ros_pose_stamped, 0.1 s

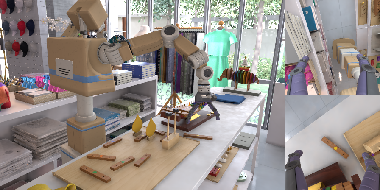R 225 -695 92, -5 -8 -100, -90 44 1, 126, tips 0 -86 139, 0 86 139. L 332 239 255, 0 0 -100, 0 -100 0, 126, tips 0 75 146, 0 -74 147. Base. Camera -756 -1220 498, 70 67 -25, 69 -72 1
right_pose: {position: {x: 0.2250, y: -0.6953, z: 0.0918}, orientation: {x: 0.527, y: -0.849, z: 0.022, w: 0.042}}
right_gripper: {position: 0.1261}
right_thumb: {thumb_x: 0.0000, thumb_y: -0.0863, thumb_z: 0.1386}
right_index: {index_x: 0.0000, index_y: 0.0863, index_z: 0.1390}
left_pose: {position: {x: 0.3320, y: 0.2394, z: 0.2551}, orientation: {x: -1.000, y: -0.001, z: 0.001, w: 0.000}}
left_gripper: {position: 0.1261}
left_thumb: {thumb_x: 0.0000, thumb_y: 0.0746, thumb_z: 0.1460}
left_index: {index_x: 0.0000, index_y: -0.0740, index_z: 0.1466}
base: {forward: 0.0000, left: 0.0000, turn_left: 0.000}

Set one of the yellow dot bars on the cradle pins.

right_pose: {position: {x: 0.2235, y: -0.6898, z: 0.0875}, orientation: {x: 0.457, y: -0.887, z: 0.024, w: 0.054}}
right_thumb: {thumb_x: 0.0000, thumb_y: -0.0861, thumb_z: 0.1388}
right_index: {index_x: 0.0000, index_y: 0.0857, index_z: 0.1387}
left_pose: {position: {x: 0.3320, y: 0.2394, z: 0.2551}, orientation: {x: -1.000, y: -0.001, z: 0.000, w: 0.000}}
